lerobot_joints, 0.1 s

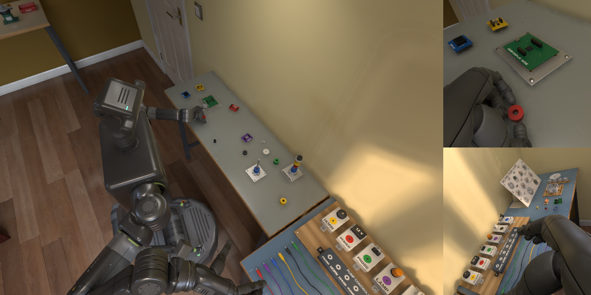R joints 90 143 -42 137 102 -63 98, 205 -463 1321, 79 29 -54, 32 -95 -4, 96, tips 15 -12 123, 21 106 124, 4 106 125, -13 107 122, -28 104 102. L joints -15 46 -9 122 -4 -85 123, 355 418 847, 47 -5 -88, -10 -99 0, 16, tips 17 -25 106, 17 -69 107, 7 -44 74, -10 -40 66, -21 -39 60. Torso joints 357. Base. Camera 126 -534 1962, 19 53 -83, 94 -34 -1
{"right_j1.pos": 90.0, "right_j2.pos": 143.0, "right_j3.pos": -41.6, "right_j4.pos": 137.5, "right_j5.pos": 101.6, "right_j6.pos": -63.0, "right_j7.pos": 98.0, "right_grip.pos": 100, "right_thumb_x.pos": 14.9, "right_thumb_y.pos": -12.0, "right_thumb_z.pos": 123.1, "right_index_x.pos": 21.1, "right_index_y.pos": 105.6, "right_index_z.pos": 124.2, "right_middle_x.pos": 3.9, "right_middle_y.pos": 106.3, "right_middle_z.pos": 125.3, "right_ring_x.pos": -12.5, "right_ring_y.pos": 106.7, "right_ring_z.pos": 121.6, "right_little_x.pos": -28.2, "right_little_y.pos": 104.4, "right_little_z.pos": 102.2, "left_j1.pos": -15.0, "left_j2.pos": 46.1, "left_j3.pos": -8.6, "left_j4.pos": 122.2, "left_j5.pos": -4.0, "left_j6.pos": -85.2, "left_j7.pos": 122.7, "left_grip.pos": 17, "left_thumb_x.pos": 16.7, "left_thumb_y.pos": -25.1, "left_thumb_z.pos": 105.8, "left_index_x.pos": 17.1, "left_index_y.pos": -69.4, "left_index_z.pos": 107.4, "left_middle_x.pos": 6.7, "left_middle_y.pos": -43.7, "left_middle_z.pos": 73.8, "left_ring_x.pos": -10.1, "left_ring_y.pos": -40.3, "left_ring_z.pos": 65.9, "left_little_x.pos": -21.5, "left_little_y.pos": -39.1, "left_little_z.pos": 59.6, "t1.pos": 357.5, "forward.pos": 0.0, "left.pos": 0.0, "turn_left.pos": 0.0}

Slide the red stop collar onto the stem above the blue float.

{"right_j1.pos": 89.9, "right_j2.pos": 143.0, "right_j3.pos": -41.6, "right_j4.pos": 137.5, "right_j5.pos": 101.5, "right_j6.pos": -63.0, "right_j7.pos": 98.2, "right_grip.pos": 100, "right_thumb_x.pos": 14.9, "right_thumb_y.pos": -12.0, "right_thumb_z.pos": 123.1, "right_index_x.pos": 21.1, "right_index_y.pos": 105.6, "right_index_z.pos": 124.3, "right_middle_x.pos": 3.9, "right_middle_y.pos": 106.3, "right_middle_z.pos": 125.3, "right_ring_x.pos": -12.6, "right_ring_y.pos": 106.7, "right_ring_z.pos": 121.6, "right_little_x.pos": -28.2, "right_little_y.pos": 104.3, "right_little_z.pos": 102.2, "left_j1.pos": -15.1, "left_j2.pos": 46.0, "left_j3.pos": -8.8, "left_j4.pos": 121.9, "left_j5.pos": -4.3, "left_j6.pos": -84.9, "left_j7.pos": 122.8, "left_grip.pos": 15, "left_thumb_x.pos": 17.7, "left_thumb_y.pos": -27.1, "left_thumb_z.pos": 105.8, "left_index_x.pos": 17.1, "left_index_y.pos": -67.4, "left_index_z.pos": 107.4, "left_middle_x.pos": 6.6, "left_middle_y.pos": -43.7, "left_middle_z.pos": 73.9, "left_ring_x.pos": -10.2, "left_ring_y.pos": -40.4, "left_ring_z.pos": 66.0, "left_little_x.pos": -21.3, "left_little_y.pos": -39.2, "left_little_z.pos": 59.6, "t1.pos": 357.4, "forward.pos": 0.1, "left.pos": -0.1, "turn_left.pos": 0.0}
